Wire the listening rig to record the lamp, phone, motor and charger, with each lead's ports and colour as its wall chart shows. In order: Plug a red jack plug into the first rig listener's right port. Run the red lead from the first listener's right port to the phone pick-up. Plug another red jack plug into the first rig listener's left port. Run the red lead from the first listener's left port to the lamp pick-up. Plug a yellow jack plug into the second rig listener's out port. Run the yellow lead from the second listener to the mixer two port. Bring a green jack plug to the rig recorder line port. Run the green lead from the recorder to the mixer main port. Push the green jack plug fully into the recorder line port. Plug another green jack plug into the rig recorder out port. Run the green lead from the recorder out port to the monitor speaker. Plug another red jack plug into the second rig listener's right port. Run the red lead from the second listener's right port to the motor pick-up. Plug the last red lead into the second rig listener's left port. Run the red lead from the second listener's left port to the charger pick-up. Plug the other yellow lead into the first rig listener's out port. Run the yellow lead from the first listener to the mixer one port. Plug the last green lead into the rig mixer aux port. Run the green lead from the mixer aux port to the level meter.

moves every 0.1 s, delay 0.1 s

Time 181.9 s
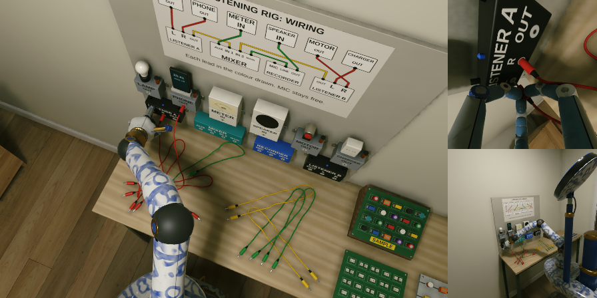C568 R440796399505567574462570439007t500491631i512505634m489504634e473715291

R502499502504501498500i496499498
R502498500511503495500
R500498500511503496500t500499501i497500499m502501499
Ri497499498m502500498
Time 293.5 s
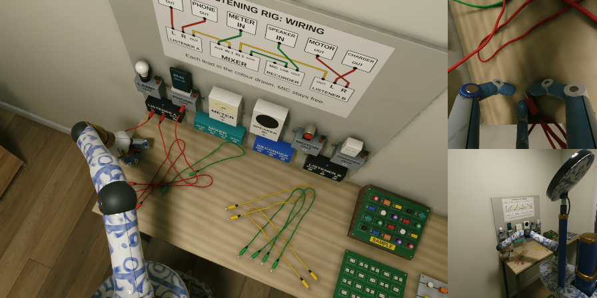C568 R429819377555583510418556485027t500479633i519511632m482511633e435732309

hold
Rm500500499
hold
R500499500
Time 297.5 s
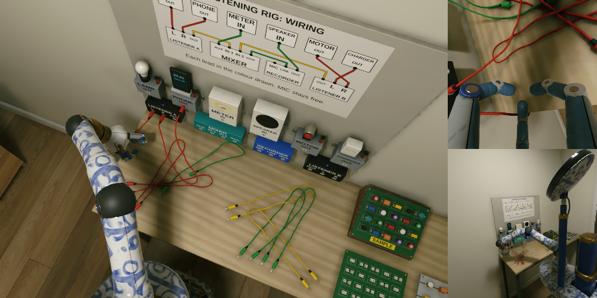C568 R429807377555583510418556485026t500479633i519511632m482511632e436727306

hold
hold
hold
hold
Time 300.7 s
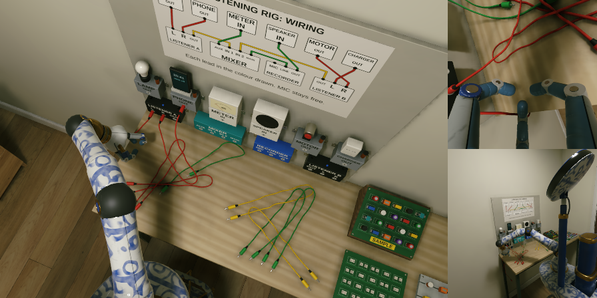C568 R429807377555583510418556485026t500479633i519511632m482511632e436727306

hold
hold
hold
hold
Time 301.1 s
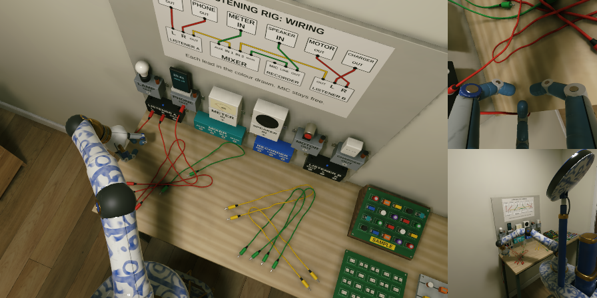C568 R429807377555583510418556485026t500479633i519511632m482511632e436727307

hold
hold
hold
hold
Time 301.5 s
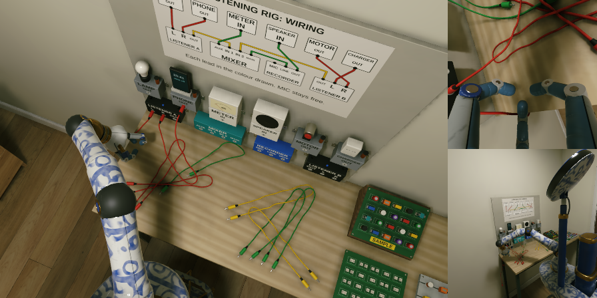C568 R429807377555583510418556485026t500479633i519511632m482511632e436727307

hold
hold
hold
hold
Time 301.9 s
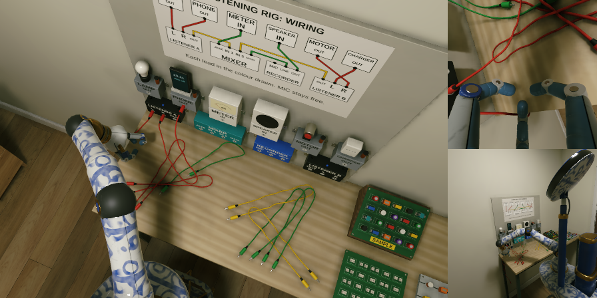C568 R429807377555583510418556485026t500479633i519511632m482511632e436727306

hold
hold
hold
hold
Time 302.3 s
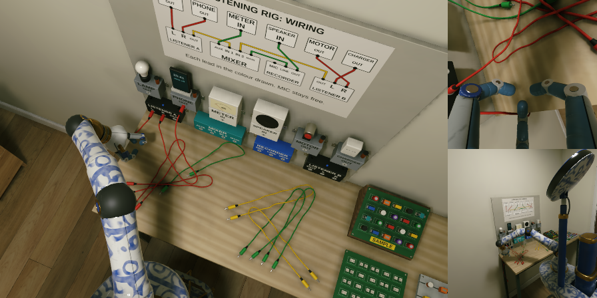C568 R429807377555583510418556485026t500479633i519511632m482511632e436727306

hold
hold
hold
hold
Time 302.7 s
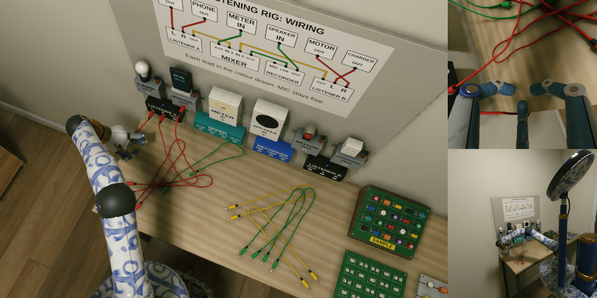C568 R429807377555583510418556485026t500479633i519511632m482511632e436727307

hold
hold
hold
hold
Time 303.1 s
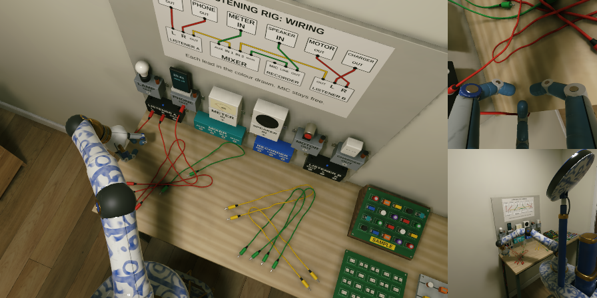C568 R429807377555583510418556485026t500479633i519511632m482511632e436727306

hold
hold
hold
hold
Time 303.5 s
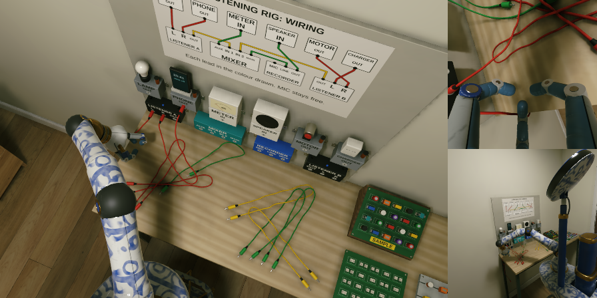C568 R429807377555583510418556485026t500479633i519511632m482511632e436727306

hold
hold
hold
hold
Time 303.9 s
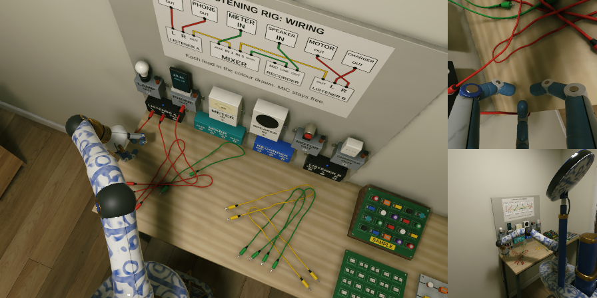C568 R429807377555583510418556485026t500479633i519511632m482511632e436727307

hold
hold
hold
hold
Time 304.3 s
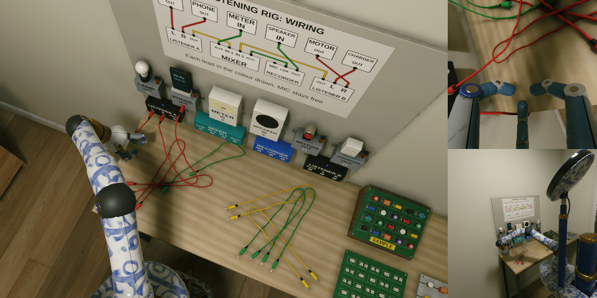C568 R429807377555583510418556485026t500479633i519511632m482511632e436727307

hold
hold
hold
hold
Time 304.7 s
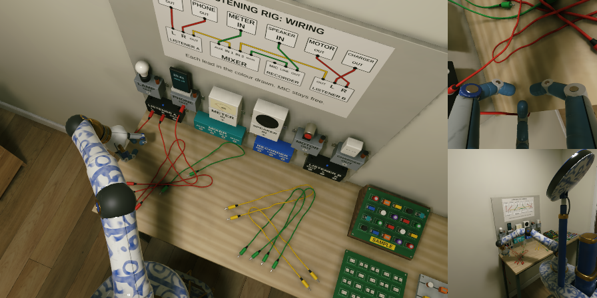C568 R429807377555583510418556485026t500479633i519511632m482511632e436727306

hold
hold
hold
hold
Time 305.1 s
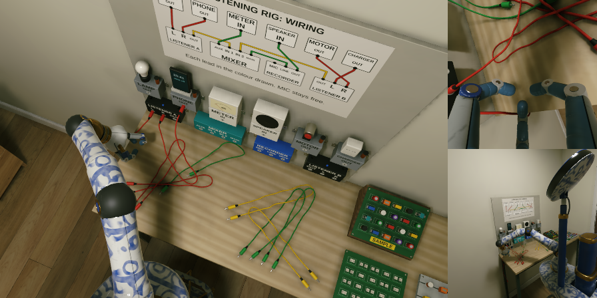C568 R429807377555583510418556485026t500479633i519511632m482511632e436727306

hold
hold
hold
hold
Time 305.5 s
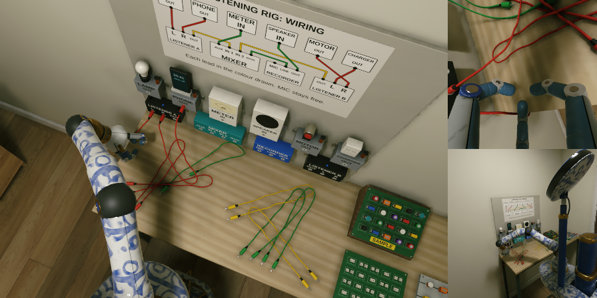C568 R429807377555583510418556485026t500479633i519511632m482511632e436727306

hold
hold
hold
hold
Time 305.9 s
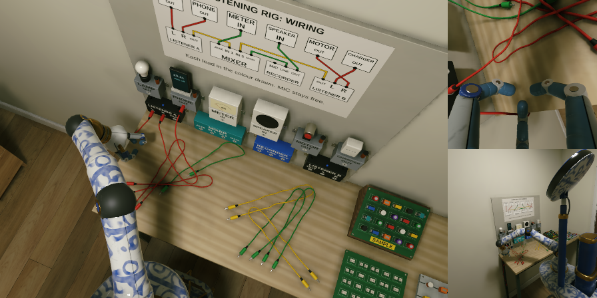C568 R429807377555583510418556485026t500479633i519511632m482511632e436727306

hold
hold
hold
hold
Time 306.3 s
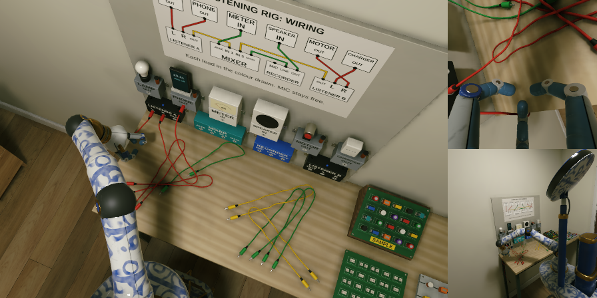C568 R429807377555583510418556485026t500479633i519511632m482511632e436727307

hold
hold
hold
hold
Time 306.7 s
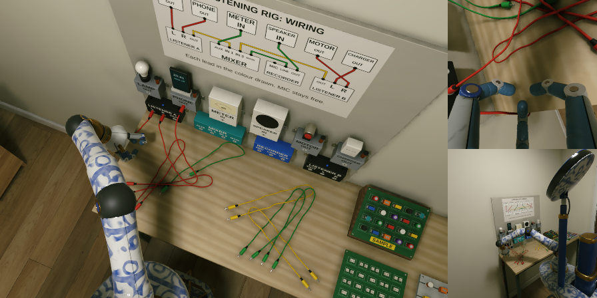C568 R429807377555583510418556485026t500479633i519511632m482511632e436727306

hold
hold
hold
hold
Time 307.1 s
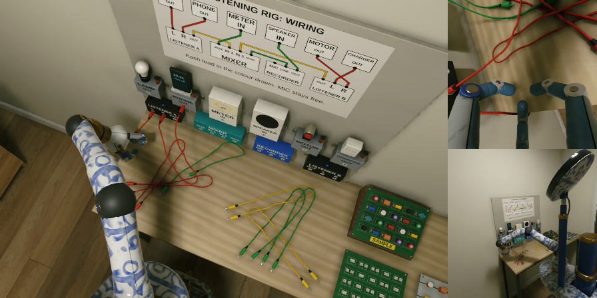C568 R429807377555583510418556485026t500479633i519511632m482511632e436727306

hold
hold
hold
hold
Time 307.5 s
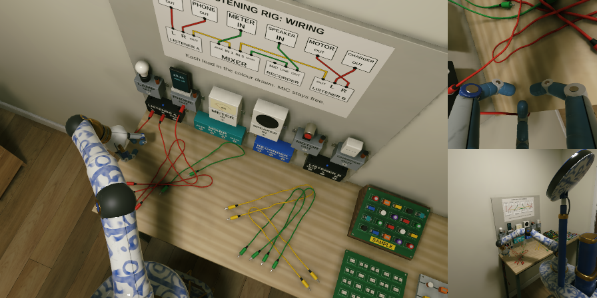C568 R429807377555583510418556485026t500479633i519511632m482511632e436727306

hold
hold
hold
hold
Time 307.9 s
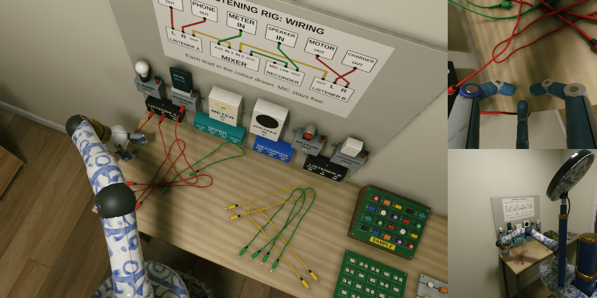C568 R429807377555583510418556485026t500479633i519511632m482511632e436727306

hold
hold
hold
hold
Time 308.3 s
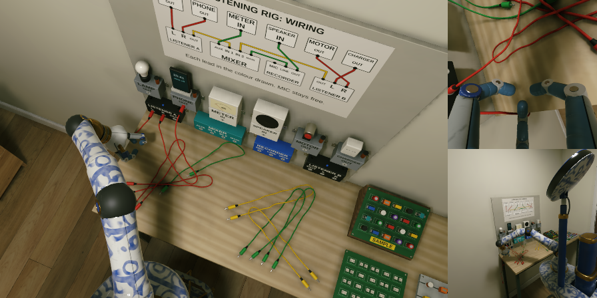C568 R429807377555583510418556485026t500479633i519511632m482511632e436727306

hold
hold
hold
hold
